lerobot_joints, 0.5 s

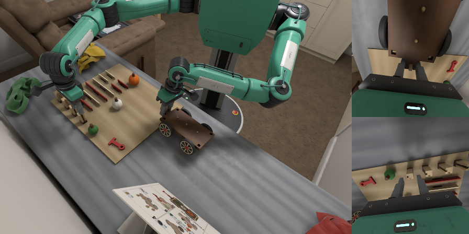R joints 88 45 -87 57 -92 90 -147, 740 -462 93, 0 1 -100, -35 -94 -1, 36. L joints 73 1 -74 81 64 -91 -37, 597 -147 67, 15 -15 -98, 91 -36 20, 28. Torso joints 552. Camera 1125 46 724, -61 -17 -78, -34 94 6
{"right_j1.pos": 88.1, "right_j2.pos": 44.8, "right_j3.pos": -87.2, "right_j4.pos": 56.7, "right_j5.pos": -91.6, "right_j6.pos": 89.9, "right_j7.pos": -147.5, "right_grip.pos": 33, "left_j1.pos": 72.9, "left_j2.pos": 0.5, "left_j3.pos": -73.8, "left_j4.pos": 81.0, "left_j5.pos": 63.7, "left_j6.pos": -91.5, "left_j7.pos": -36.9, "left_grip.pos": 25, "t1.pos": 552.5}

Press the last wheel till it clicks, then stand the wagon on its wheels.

{"right_j1.pos": 88.1, "right_j2.pos": 44.8, "right_j3.pos": -87.2, "right_j4.pos": 56.8, "right_j5.pos": -91.6, "right_j6.pos": 89.9, "right_j7.pos": -147.4, "right_grip.pos": 33, "left_j1.pos": 73.6, "left_j2.pos": -3.7, "left_j3.pos": -72.9, "left_j4.pos": 69.9, "left_j5.pos": 69.8, "left_j6.pos": -95.7, "left_j7.pos": -42.3, "left_grip.pos": 0, "t1.pos": 552.6}
